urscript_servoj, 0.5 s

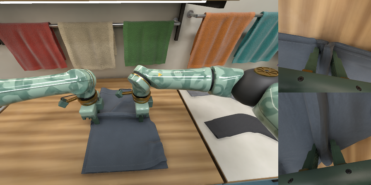R joints 108 12 -98 89 -120 97 -48, 541 -6 17, 1 1 -100, 100 10 1, 27. L joints 106 43 -95 108 117 -100 11, 530 187 17, 0 0 -100, 100 8 0, 26. Torso joints 147. Base. Head 0 42. Camera 242 0 434, 74 0 -67, 0 -100 0
servoj([1.8929, 0.2117, -1.7153, 1.5509, -2.0950, 1.6968, -0.8451]) # right
rq_move(193) # right
servoj([1.8514, 0.7542, -1.6657, 1.8811, 2.0377, -1.7532, 0.1858]) # left
rq_move(194) # left
set_torso([0.147])
set_base([0.000, 0.000, 0.0000])
set_head([0.0002, 0.7340])

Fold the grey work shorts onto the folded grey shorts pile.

servoj([1.8893, 0.2095, -1.7196, 1.5435, -2.0934, 1.6964, -0.8506]) # right
rq_move(239) # right
servoj([1.8469, 0.7543, -1.6675, 1.8758, 2.0397, -1.7505, 0.1864]) # left
rq_move(240) # left
set_base([0.000, 0.000, 0.0004])
